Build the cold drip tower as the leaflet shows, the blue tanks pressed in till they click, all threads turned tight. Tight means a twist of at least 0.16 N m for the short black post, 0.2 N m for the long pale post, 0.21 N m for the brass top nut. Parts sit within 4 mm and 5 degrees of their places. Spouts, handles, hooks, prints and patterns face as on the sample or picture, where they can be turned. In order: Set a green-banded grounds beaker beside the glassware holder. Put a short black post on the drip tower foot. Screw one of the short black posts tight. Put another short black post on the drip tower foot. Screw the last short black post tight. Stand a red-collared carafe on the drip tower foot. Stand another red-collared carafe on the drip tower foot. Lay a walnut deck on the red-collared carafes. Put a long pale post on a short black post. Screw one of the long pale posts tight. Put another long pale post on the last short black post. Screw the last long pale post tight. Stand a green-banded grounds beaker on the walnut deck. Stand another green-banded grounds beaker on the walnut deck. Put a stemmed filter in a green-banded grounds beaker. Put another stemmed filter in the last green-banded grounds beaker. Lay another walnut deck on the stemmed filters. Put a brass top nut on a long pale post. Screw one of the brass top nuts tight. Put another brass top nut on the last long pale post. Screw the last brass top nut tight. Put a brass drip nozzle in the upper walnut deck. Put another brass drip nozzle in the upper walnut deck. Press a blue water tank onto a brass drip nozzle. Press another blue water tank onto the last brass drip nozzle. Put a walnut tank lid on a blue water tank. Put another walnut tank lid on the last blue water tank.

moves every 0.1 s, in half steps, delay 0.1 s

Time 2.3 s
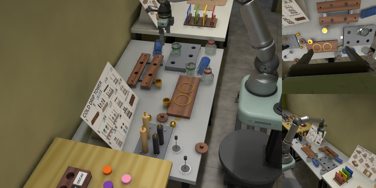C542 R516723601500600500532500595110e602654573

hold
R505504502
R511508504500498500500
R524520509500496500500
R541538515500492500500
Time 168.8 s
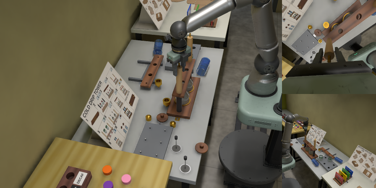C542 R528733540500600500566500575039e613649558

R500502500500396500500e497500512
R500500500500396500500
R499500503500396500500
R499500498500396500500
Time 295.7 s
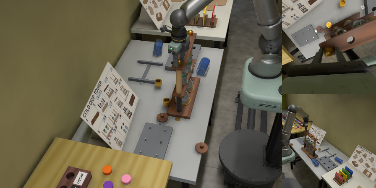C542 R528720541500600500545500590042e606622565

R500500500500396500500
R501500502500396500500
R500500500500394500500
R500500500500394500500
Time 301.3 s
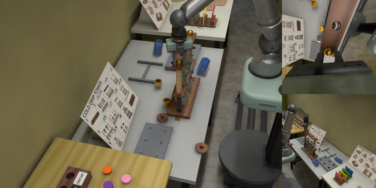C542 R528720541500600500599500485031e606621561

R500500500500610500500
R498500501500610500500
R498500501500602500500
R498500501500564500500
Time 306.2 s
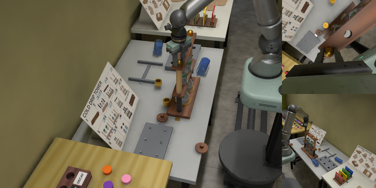C542 R528720541500600500583500556047e606622563

hold
hold
hold
R500488500
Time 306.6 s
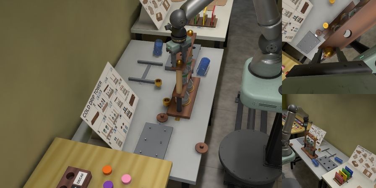C542 R528720541500600500583500556047e606622563

R497474503500498500500
R490466526500492500500
R479466553500484500500
R467484575500482500500
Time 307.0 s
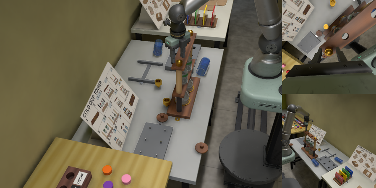C542 R525713547500600500579500561047e608621564

R461506591500482500517
R458520599500482500500e464518544
R459526596500482500500
R459534592500484500500
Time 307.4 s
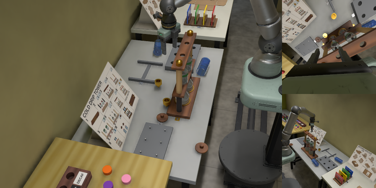C542 R516717567500600500570500571064e600625573

R460544589500484500500
R464556583500482500500
R467568575501482502500
R472580562501482502500
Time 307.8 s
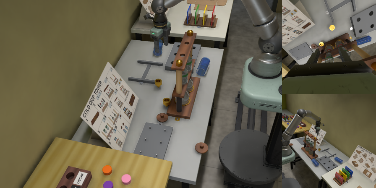C542 R508729586500600499560500580064e590632583

R477590553503480501500
R482596540502480499500
R487602530500482500500e458550540
R491604519501484502500
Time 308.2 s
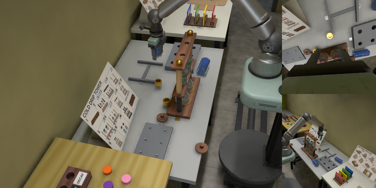C542 R504750595501600500547500588064e580643591

R496606511501484502500
R497606503500484500500
R499604503500484500500
R500590500501486502500
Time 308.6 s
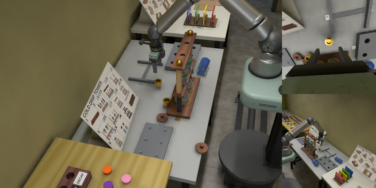C542 R503774597501600500536500593064e571655596

R502574499501490502500
R500552500500494500500
R500532500
R500514500
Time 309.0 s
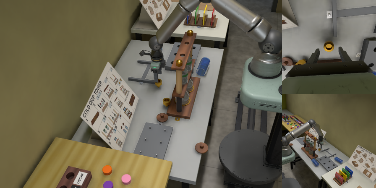C542 R504786597500600500531500595064e566662597

R500504500
hold
hold
R500508500
R500518500
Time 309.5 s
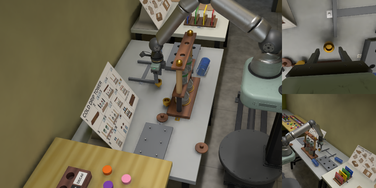C542 R504787597500600500531500595064e566663597

R500528500
R500534500
R499530498e491522508
R499520498e494516507
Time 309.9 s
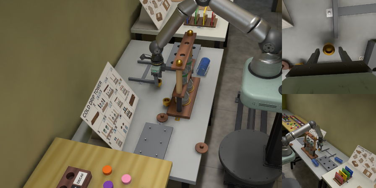C542 R504793597500600500531500595064e563667598

hold
R500502500
R500500500500500500460
R500500500500500500460
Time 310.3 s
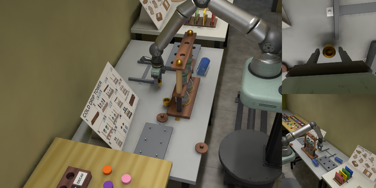C542 R504795597500600500531500595064e563668598

R500500500500500500460
R500500500500500500490
R500500500500500500490
R500500500500500500490
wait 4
R500488500
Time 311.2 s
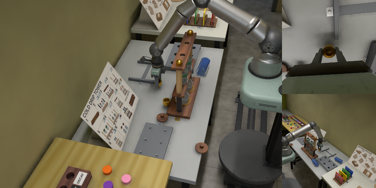C542 R503795597500600500531500595042e563668598

R500472500
R500448500
R500428500
R501408502
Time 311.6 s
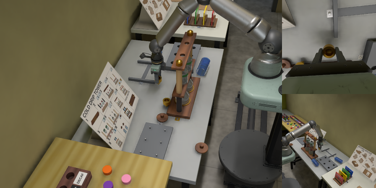C542 R504785597500600500531500595042e567661597

R500398500
R499394498
R502394499
R506394499
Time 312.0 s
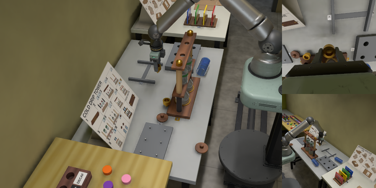C542 R504762597500600500531500595042e576648595

R512396497e548452490
R519398494
R529400492
R536402489
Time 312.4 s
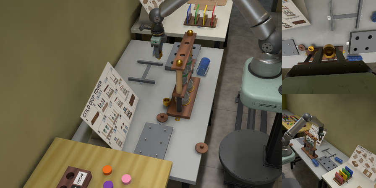C542 R508739595500600500531500595042e588637591

R544406485
R554412483
R559416481
R567422480
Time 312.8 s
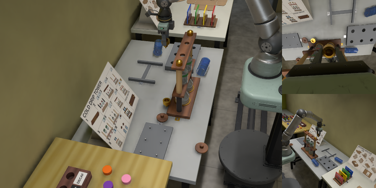C542 R519719592500600500531500595042e603626583

R571428478
R577434476
R577444478
R566476480
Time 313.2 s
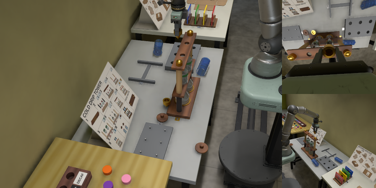C542 R536705587500600500531500595042e621618569

R548508486
R525524493
R508524499
R500514500
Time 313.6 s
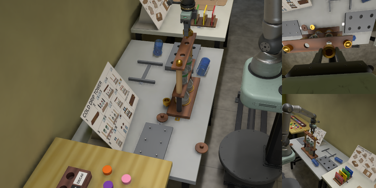C542 R543708584500600500531500595042e625617565

R500504500
hold
hold
R498508501
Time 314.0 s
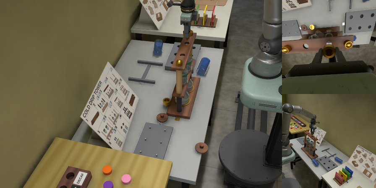C542 R543709584500600500531500595042e625617565

R501516502
R501518502
R500518500
R500522500
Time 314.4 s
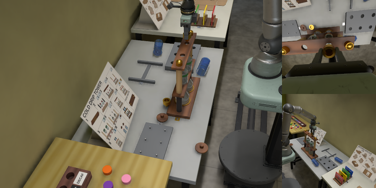C542 R543713585500600500531500595042e623617567

R500526500
R500526500
R500524500
R500520500
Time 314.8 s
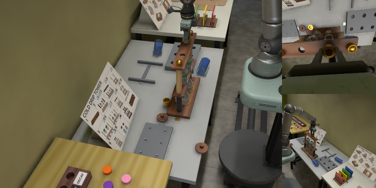C542 R543719585500600500531500595042e621618569

R500514500
R500506500
hold
R500504500
hold
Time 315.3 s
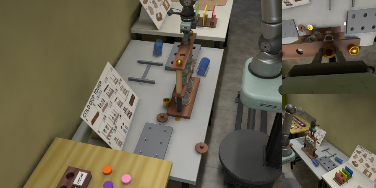C542 R543720585500600500531500595042e620618569

R500504500500500500516
hold
hold
hold
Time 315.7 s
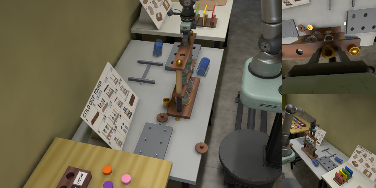C542 R543721585500600500531500595058e620618570

hold
hold
R498488501
R494476502
R475468507
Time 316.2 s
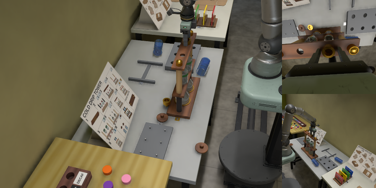C542 R542718585500600500531500595058e621618569

R455468511
R441490504498500494500e449520548
R436518493494500487500
R435546480495500483500
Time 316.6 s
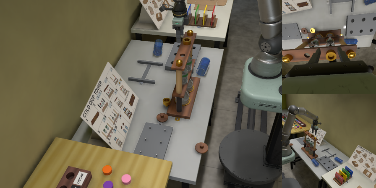C542 R530716586505600498531500595058e610622578

R438564463495500483500
R446576456495500483500
R454582454494500481500
R460586452494500481500
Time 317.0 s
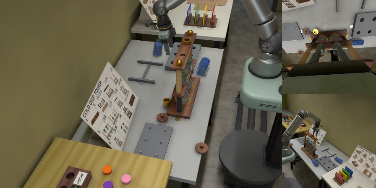C542 R518732577520598494531500595058e588635586

R464586452492500482507
R469588453492500482500
R473590453495500483500
R484592453495500483500
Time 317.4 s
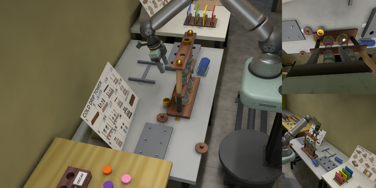C542 R511752566534593489531500595065e568652586

R495592454492500482500
R506596458493500483500e447580499
R517594464496500485500
R519584474
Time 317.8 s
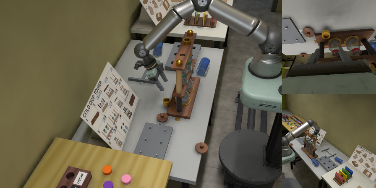C542 R512773557547587485531500595065e556670585

R514572483499500498500
R509552492
R501532497
R500514500
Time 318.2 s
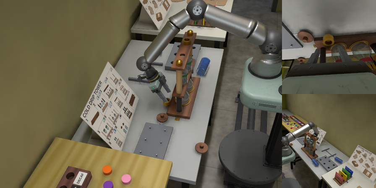C542 R514785554548586485531500595065e553677584

hold
R501500502
hold
hold
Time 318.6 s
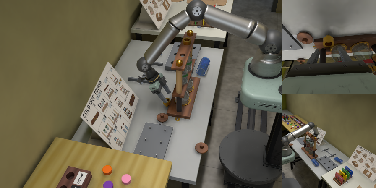C542 R514785554547587485531500595065e553677584

hold
R498508501
R498518501
R500528500
R500534500
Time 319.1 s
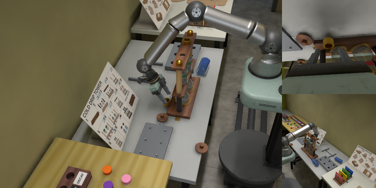C542 R514789555547587485531500595065e552679584

R500530500
R499520498
R499508498
hold
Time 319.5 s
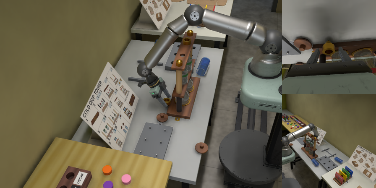C542 R514794554547587485531500595065e551683583

hold
R500500500500500500460
R500500500500500500460
R500500500500500500460
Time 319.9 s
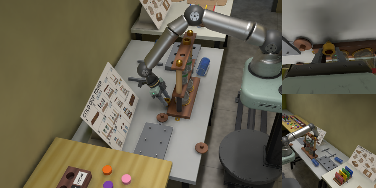C542 R514794554547587485531500595041e551683583

R500500500500500500490
R500500500500500500490
R500500500500500500490
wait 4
R500488500
R500474500
R500452500
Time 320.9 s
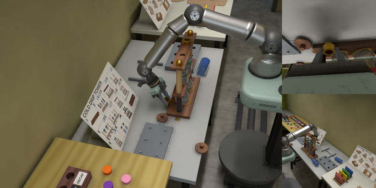C542 R514791554547587485531500595041e551681583

R500434500500498500500e518458507
R500414500499494498500
R501402502499494498500
R501396502500494500500
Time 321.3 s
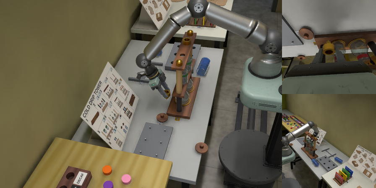C542 R514773554548587486528500596041e556669584

R501394502500492500500
R500392500500492500500
R500392500500494500500
R501394502499494498500e529460496
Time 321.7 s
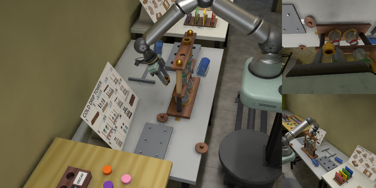C542 R514750555548587489523500597041e563656582

R500396500499492498500e526464495
R498396501500492500500e527466491
R500394500500494500500e526468489
R503394501499494498500e523470488
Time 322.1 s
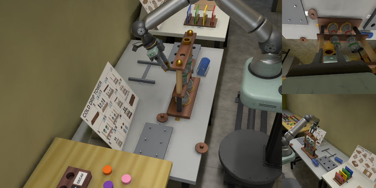C542 R514726555549587491518500598041e570649580

R505394502499492498500e523470488
R519398505500492500500e531466491
R536408508502492499500
R565438514502492499500
